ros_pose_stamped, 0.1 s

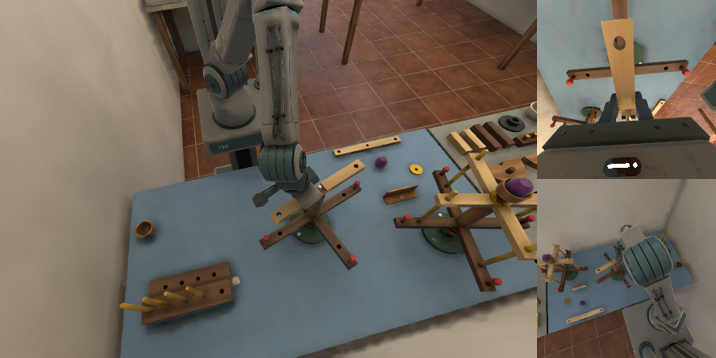R 499 133 242, -10 33 -94, -96 -30 -1, 29. Base. Camera 767 -11 799, -53 9 -84, 24 97 -5
pose: {position: {x: 0.4991, y: 0.1326, z: 0.2417}, orientation: {x: -0.792, y: 0.584, z: 0.140, w: 0.107}}
gripper: {position: 0.0295}
base: {forward: 0.0000, left: 0.0000, turn_left: 0.000}

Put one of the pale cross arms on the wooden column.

pose: {position: {x: 0.4992, y: 0.1326, z: 0.2422}, orientation: {x: -0.792, y: 0.584, z: 0.140, w: 0.107}}
gripper: {position: 0.0405}
base: {forward: 0.0000, left: 0.0001, turn_left: 0.000}
